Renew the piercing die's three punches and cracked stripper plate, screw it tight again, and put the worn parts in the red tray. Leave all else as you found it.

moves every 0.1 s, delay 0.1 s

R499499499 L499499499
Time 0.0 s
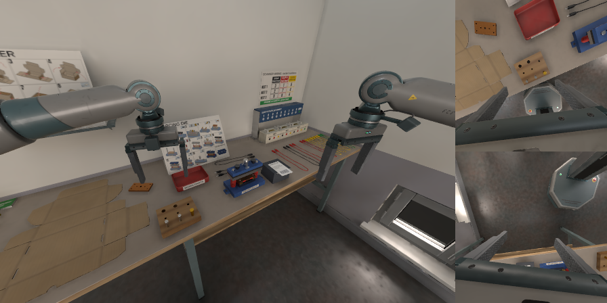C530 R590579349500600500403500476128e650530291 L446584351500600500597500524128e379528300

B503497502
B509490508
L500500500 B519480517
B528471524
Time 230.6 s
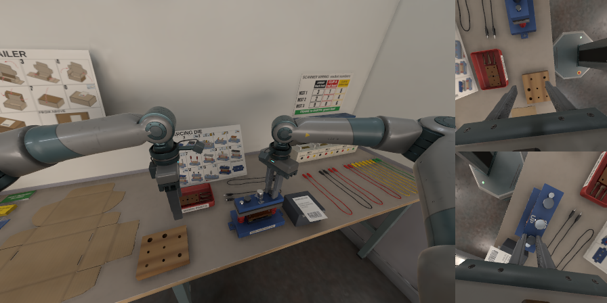C530 R542609357500600500475500597024e622537329 L461596332500600500529500404076e381540305

R499499498500576500500e498494500
R499499498500576500500
R499499499500576500500
R499499499500575500500e497493500
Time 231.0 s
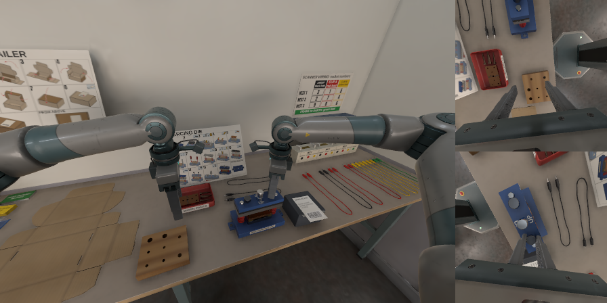C530 R542609357500600500546500589024e621535328 L461596332500600500529500404076e381540304

R499499499500575500500
R499499498500575500500
R499499498500576500500e497492500
R499499498500576500500
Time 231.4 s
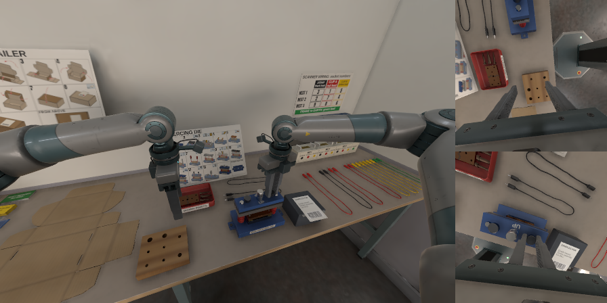C530 R542609357500600500597500526024e621533328 L461596332500600500529500404076e381539304

R499499498500576500500
R499499498500576500500
R499499499500575500500e497493500
R499499499500575500500
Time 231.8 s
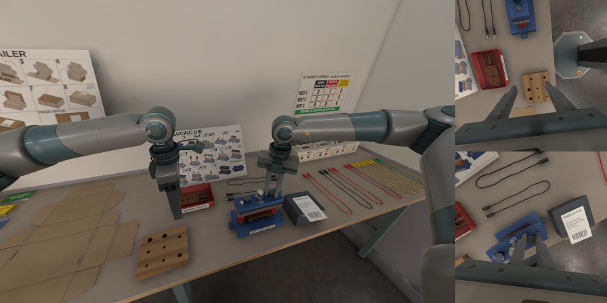C530 R542609357500600500584500445024e621531327 L461596332500600500529500404076e381540304

R499499499500575500500
R499499498500572500500e497492500
R499499499500553500500
hold
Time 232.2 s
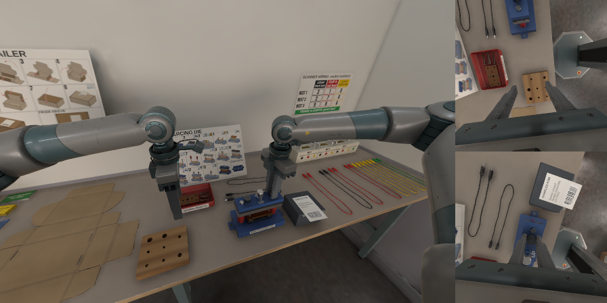C530 R542609357500600500522500402024e620528327 L461596332500600500529500404076e381540305

hold
R499499498500504500500
hold
hold
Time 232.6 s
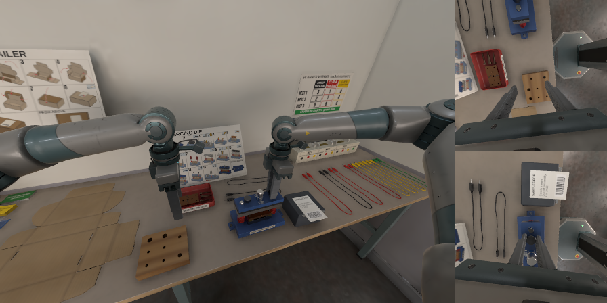C530 R542609357500600500511500401024e620528327 L461596332500600500529500404076e381540305

hold
R499499499500477500511
R499499499500454500500
R499499499500435500500e500508503
R500499499500428500500
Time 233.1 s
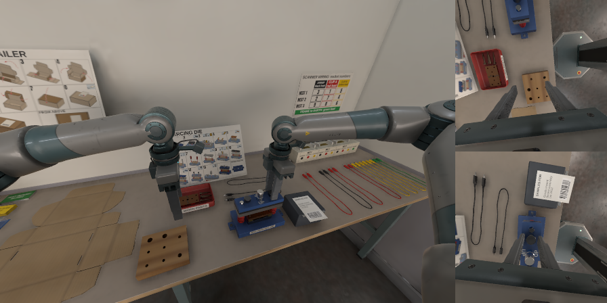C530 R542609357500600500539500408035e620529327 L461596332500600500529500404076e381540305

R500499499500425500500
R500499499500425500500e500507502
R499499499500424500500
R499499499501425500500
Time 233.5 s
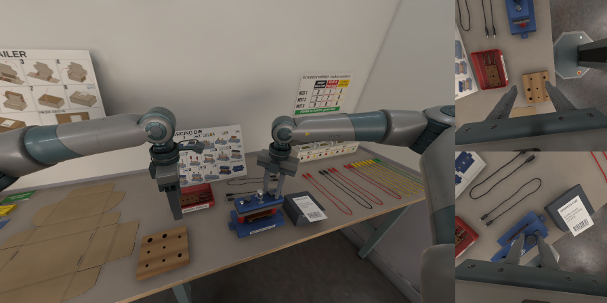C530 R542609357500600500594500465035e621532328 L461596332500600500529500404076e381540304

R499499499501424500500e500506502
R500499498500425500500
R500499499500424500500
R499499499500425500500e499508503
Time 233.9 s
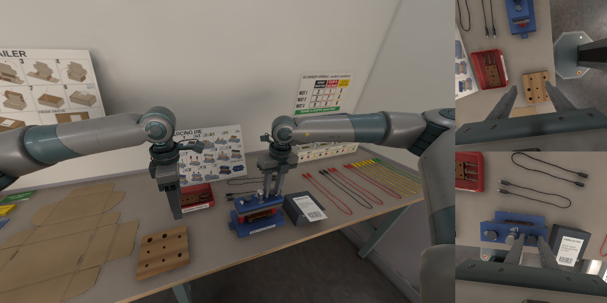C530 R542609357500600500589500546035e621534328 L461596332500600500529500404076e381540305

R499499499500425500500
R499499498500425500500e499505502
R500499498500424500500
R500499499500424500500
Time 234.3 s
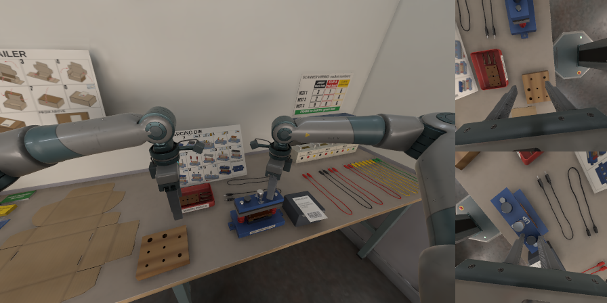C530 R542609357500600500526500597035e622536328 L461596332500600500529500404076e381540304

R499499499500424500500e500506502
R499499499500425500500
R499498499500425500500
R500499499500425500500e499506502
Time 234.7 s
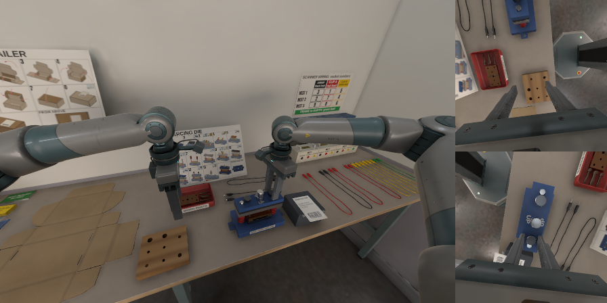C530 R542609357500600500445500584035e622538329 L461596332500600500529500404076e381540304

R500499499500424499500
R500499499500424500500
R499499499500424500500e499504502
R499499498500425500500
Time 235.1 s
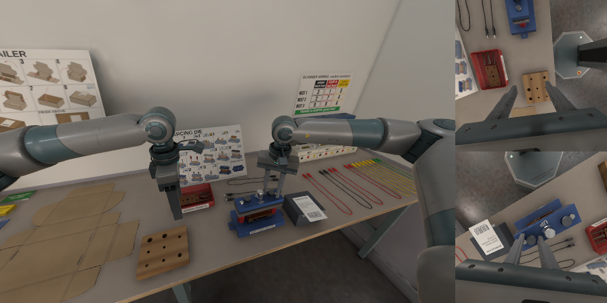C530 R542609357500600500401500515035e622540329 L461596332500600500529500404076e381540305

R499499499500425500500
R499499498501428500500e498504502
R500499499501448500500
R499499499500474500465
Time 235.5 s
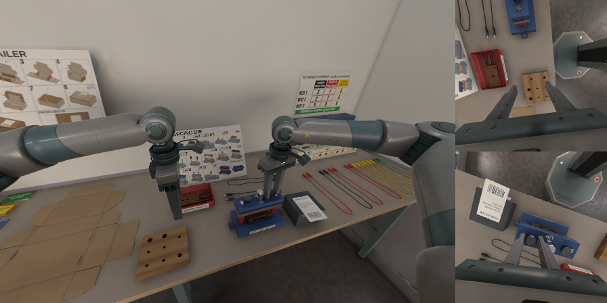C530 R542609357500600500421500439035e622541329 L461596332500600500529500404076e381540304

R499499499500510499500
R499499499500540499500
R499499499500560500500e497495501
R499499499500569500500
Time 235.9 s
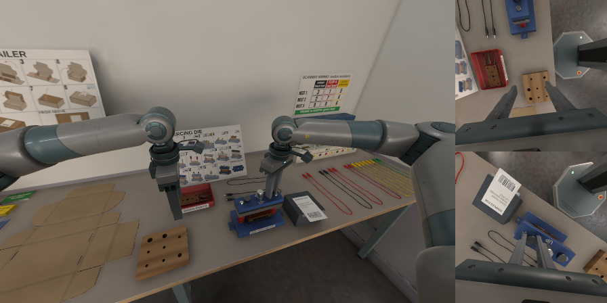C530 R542609357500600500411500455024e622541329 L461596332500600500529500404076e381540305

R499499499500572500500
R499499499500573500500
R499499499500574500500e499495500
R499499499500574500500
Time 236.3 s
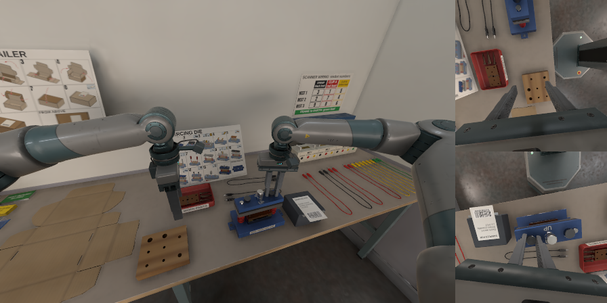C530 R542609357500600500403500523024e622539329 L461596332500600500529500404076e381540305

R499499499500573500500
R499499499500573500500e498494500
R499499499500573500500
R500499499500574500500
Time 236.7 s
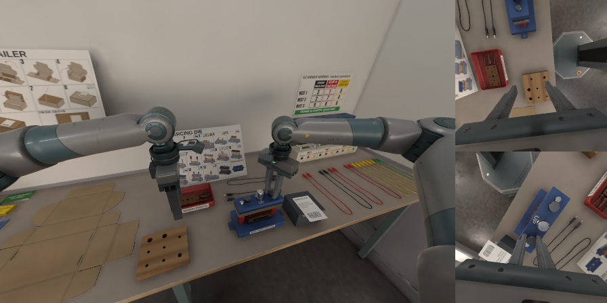C530 R542609357500600500450500587024e622537329 L461596332500600500529500404076e381540305

R500499499500574500500e498494500
R500499499500573500500
R500499498500573500500
R499499498500573500500e497495501
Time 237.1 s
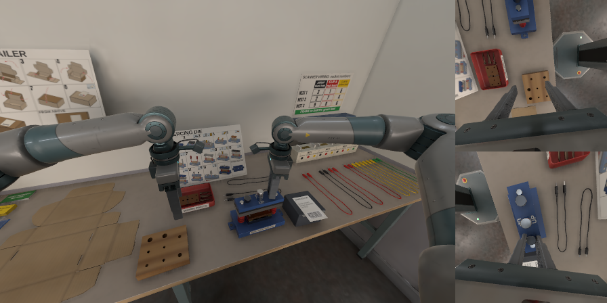C530 R542609357500600500538500592024e622535328 L461596332500600500529500404076e381540305

R499499498500573500500
R499499498500573500500e498493500
R499499498500574500500
R499499498500574500500
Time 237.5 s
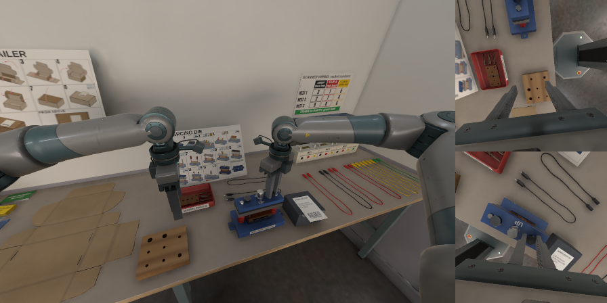C530 R542609357500600500589500546024e621533328 L461596332500600500529500404076e381540304

R499499498500574500500e497492500
R499499498500573500500
R499499498500573500500
R499499499500574500500
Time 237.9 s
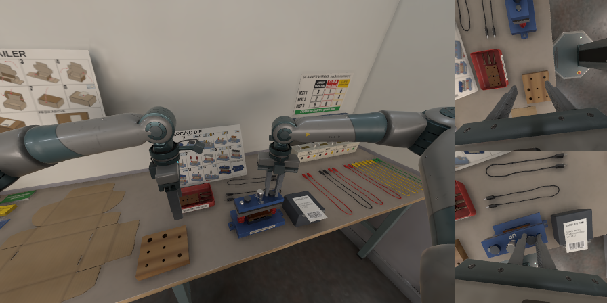C530 R542609357500600500595500467025e621531328 L461596332500600500529500404076e381540304

R500499500500575500500e496492500
R500499500500572500500
R500499499500552500500
R500499499500531500500
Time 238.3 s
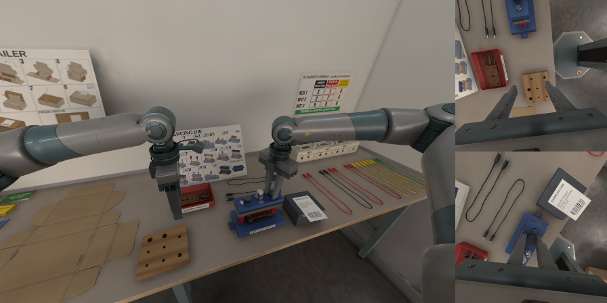C530 R542609357500600500544500410025e620529327 L461596332500600500529500404076e381540305

hold
hold
hold
hold
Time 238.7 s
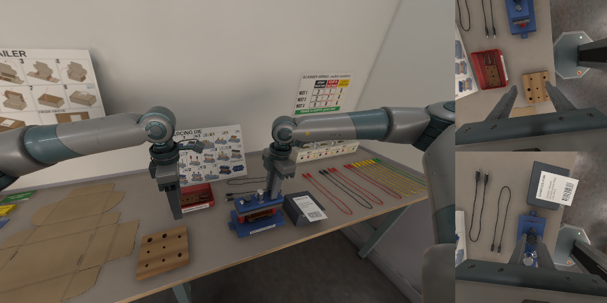C530 R542609357500600500528500404024e621529327 L461596332500600500529500404076e381540305

R499499499500523500500
R499499499500542500500
R499499499500542500500
hold
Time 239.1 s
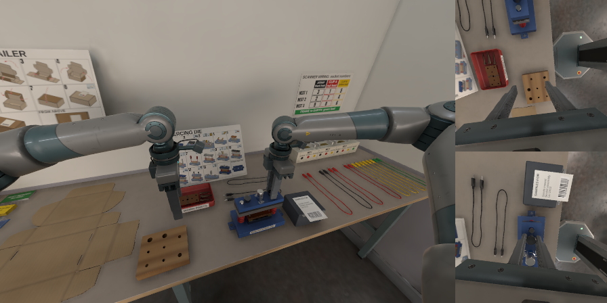C530 R542609357500600500498500400025e620528327 L461596332500600500529500404076e381540305

hold
hold
hold
hold
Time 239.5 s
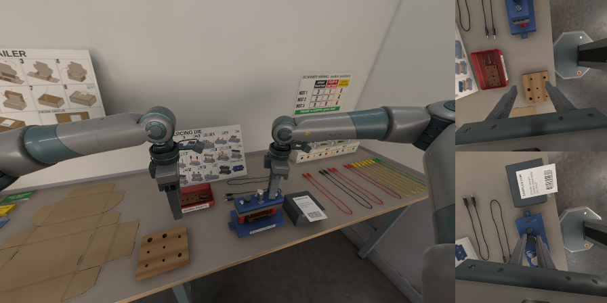C530 R542609357500600500489500401024e620528327 L461596332500600500529500404076e381540305

R500499498500502499512
hold
hold
hold
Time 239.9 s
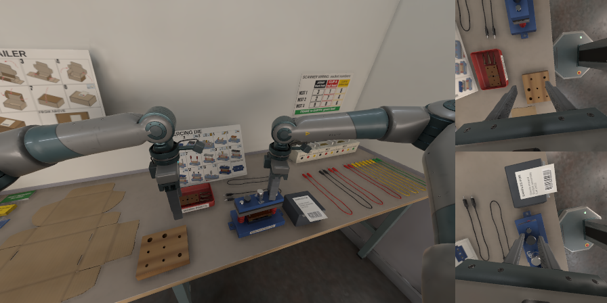C530 R542609357500600500487500401036e620528327 L461596332500600500529500404076e381540304

hold
hold
R499491499500489500500e498495500
R499477499500471500500e500490497
R508465500500454500500
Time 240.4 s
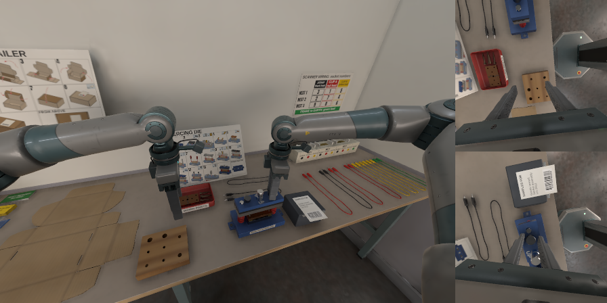C530 R542607357500600500498500400036e620527327 L461596332500600500529500404076e381540304

R523459502500443500500
R540464504500439500540
R553472507500439500540
R560481507500440500540
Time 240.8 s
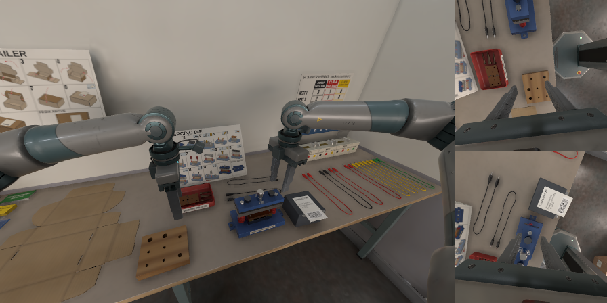C530 R552596359500600500558500418076e628528320 L461596332500600500529500404076e381540305

R563485507500441500524
R563487507500442500500
R561487507500442499500
R559487507501442499500
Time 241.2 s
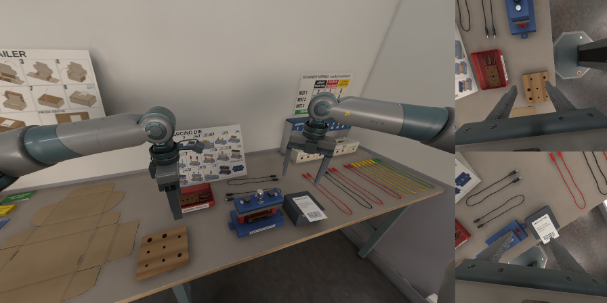C530 R574591362499600500597501478100e639535310 L461596332500600500529500404076e381540305

R550489505501441499500e518511479
R539491504500442499500
R524494502500457499500
hold
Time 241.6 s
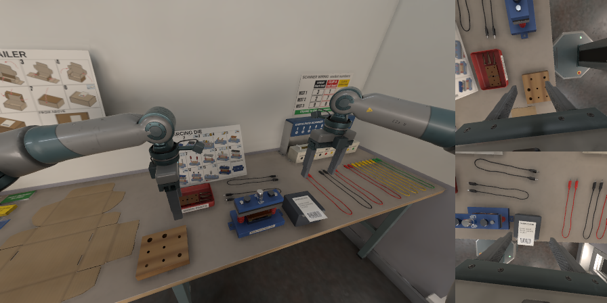C530 R586589364499600500595501530100e644538304 L461596332500600500529500404076e381540305

hold
hold
hold
hold
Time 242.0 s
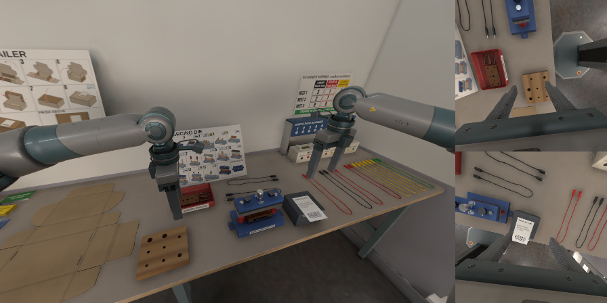C530 R587589364500600500592500538100e645539304 L461596332500600500529500404076e381540305

hold
hold
hold
hold
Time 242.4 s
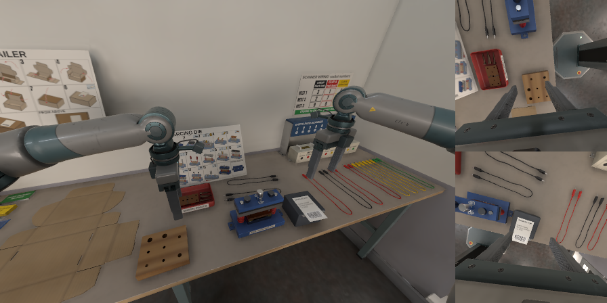C530 R587589364500600500592500538100e645539304 L461596332500600500529500404076e381540305

hold
hold
hold
hold
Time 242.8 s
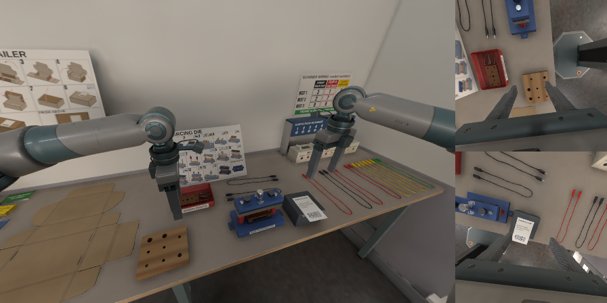C530 R587589364500600500592500538100e645539304 L461596332500600500529500404076e381540305

done
